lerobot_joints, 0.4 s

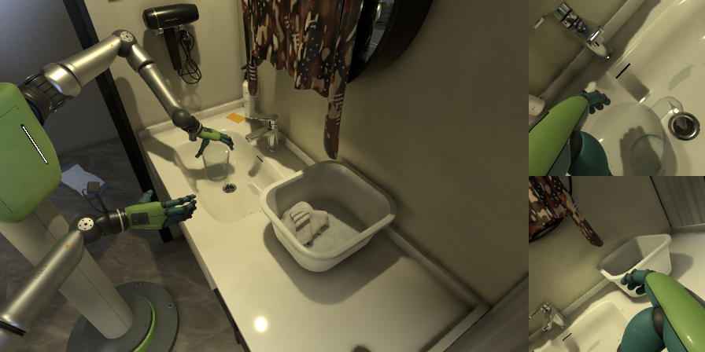R joints 49 41 -75 126 -6 -42 139, 474 51 1044, 17 93 -34, 99 -15 9, 96, tips 15 -23 118, 21 116 118, 4 117 120, -13 116 116, -28 114 95. L joints -60 108 15 107 28 -40 104, 454 502 844, -2 3 -100, -87 -49 0, 96, tips 15 30 112, 21 -122 114, 4 -124 114, -12 -124 110, -29 -119 90. Camera 827 -497 1653, -11 73 -67, 99 14 -2
{"right_j1.pos": 48.6, "right_j2.pos": 40.9, "right_j3.pos": -75.3, "right_j4.pos": 126.2, "right_j5.pos": -6.0, "right_j6.pos": -41.7, "right_j7.pos": 138.8, "right_grip.pos": 100, "right_thumb_x.pos": 15.0, "right_thumb_y.pos": -22.6, "right_thumb_z.pos": 117.7, "right_index_x.pos": 21.2, "right_index_y.pos": 115.6, "right_index_z.pos": 118.2, "right_middle_x.pos": 4.2, "right_middle_y.pos": 116.7, "right_middle_z.pos": 119.6, "right_ring_x.pos": -13.1, "right_ring_y.pos": 116.4, "right_ring_z.pos": 115.9, "right_little_x.pos": -28.1, "right_little_y.pos": 113.8, "right_little_z.pos": 95.3, "left_j1.pos": -59.5, "left_j2.pos": 107.7, "left_j3.pos": 14.5, "left_j4.pos": 107.1, "left_j5.pos": 27.6, "left_j6.pos": -39.6, "left_j7.pos": 103.8, "left_grip.pos": 100, "left_thumb_x.pos": 15.2, "left_thumb_y.pos": 30.2, "left_thumb_z.pos": 112.1, "left_index_x.pos": 21.1, "left_index_y.pos": -122.4, "left_index_z.pos": 113.5, "left_middle_x.pos": 4.1, "left_middle_y.pos": -123.9, "left_middle_z.pos": 114.0, "left_ring_x.pos": -12.2, "left_ring_y.pos": -124.4, "left_ring_z.pos": 109.9, "left_little_x.pos": -28.8, "left_little_y.pos": -119.1, "left_little_z.pos": 90.3}

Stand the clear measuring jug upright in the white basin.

{"right_j1.pos": 48.6, "right_j2.pos": 41.0, "right_j3.pos": -75.3, "right_j4.pos": 126.2, "right_j5.pos": -6.0, "right_j6.pos": -41.6, "right_j7.pos": 138.9, "right_grip.pos": 100, "right_thumb_x.pos": 14.1, "right_thumb_y.pos": -22.0, "right_thumb_z.pos": 117.3, "right_index_x.pos": 21.2, "right_index_y.pos": 115.6, "right_index_z.pos": 118.2, "right_middle_x.pos": 4.2, "right_middle_y.pos": 116.7, "right_middle_z.pos": 119.7, "right_ring_x.pos": -13.3, "right_ring_y.pos": 116.3, "right_ring_z.pos": 116.1, "right_little_x.pos": -28.1, "right_little_y.pos": 114.0, "right_little_z.pos": 95.3, "left_j1.pos": -62.5, "left_j2.pos": 114.5, "left_j3.pos": 14.2, "left_j4.pos": 107.1, "left_j5.pos": 30.0, "left_j6.pos": -43.9, "left_j7.pos": 106.0, "left_grip.pos": 100, "left_thumb_x.pos": 14.8, "left_thumb_y.pos": 28.7, "left_thumb_z.pos": 114.4, "left_index_x.pos": 21.1, "left_index_y.pos": -117.4, "left_index_z.pos": 117.4, "left_middle_x.pos": 4.1, "left_middle_y.pos": -102.7, "left_middle_z.pos": 125.2, "left_ring_x.pos": -12.2, "left_ring_y.pos": -104.5, "left_ring_z.pos": 121.8, "left_little_x.pos": -28.3, "left_little_y.pos": -102.4, "left_little_z.pos": 103.5}
